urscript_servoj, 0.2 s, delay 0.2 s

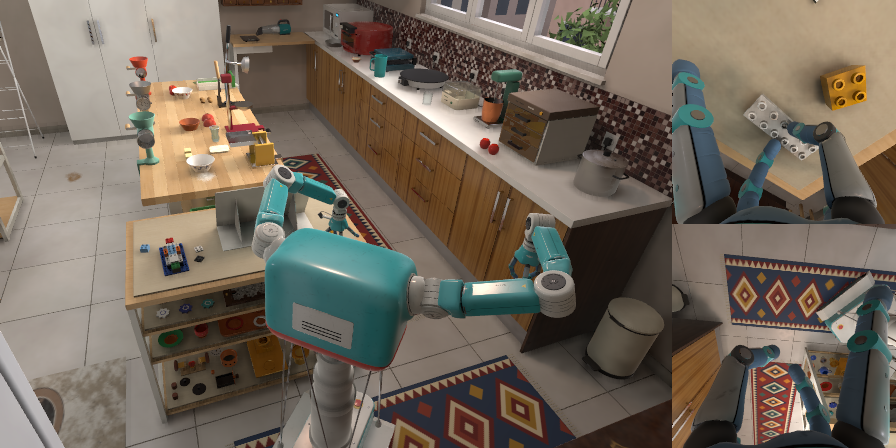R joints 32 111 -19 105 -68 93 103, 357 -517 234, 1 0 -100, -7 100 0, 18, tips 0 -15 123, 95 0 110, 0 16 123, -96 0 108. L joints 99 48 -109 85 -73 61 92, 529 218 31, 1 1 -100, 74 67 1, 15, tips 0 14 123, 96 0 108, 0 -14 123, -94 0 110. Torso joints 344. Base. Camera -956 -364 1202, 77 31 -56, 39 -92 4
servoj([0.5553, 1.9323, -0.3285, 1.8280, -1.1897, 1.6202, 1.7910]) # right
rq_move(218) # right
set_thumb([0.000, -0.015, 0.123]) # right
set_index([0.095, 0.000, 0.110]) # right
set_middle([0.000, 0.016, 0.123]) # right
set_ring([-0.096, 0.000, 0.108]) # right
servoj([1.7285, 0.8304, -1.9029, 1.4869, -1.2798, 1.0608, 1.6107]) # left
rq_move(224) # left
set_thumb([0.000, 0.014, 0.123]) # left
set_index([0.096, 0.000, 0.108]) # left
set_middle([0.000, -0.014, 0.123]) # left
set_ring([-0.094, 0.000, 0.110]) # left
set_torso([0.344])
set_base([0.000, 0.000, 0.0000])

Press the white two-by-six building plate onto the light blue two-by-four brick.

rq_move(216) # right
set_thumb([0.000, -0.016, 0.123]) # right
set_index([0.097, 0.000, 0.108]) # right
set_ring([-0.096, 0.000, 0.109]) # right
servoj([1.7250, 0.8284, -1.9037, 1.4862, -1.2824, 1.0570, 1.6121]) # left
rq_move(237) # left
set_thumb([0.000, 0.010, 0.123]) # left
set_index([0.097, 0.000, 0.109]) # left
set_middle([0.000, -0.011, 0.123]) # left
set_ring([-0.097, 0.000, 0.108]) # left
set_base([0.000, 0.000, -0.0005])
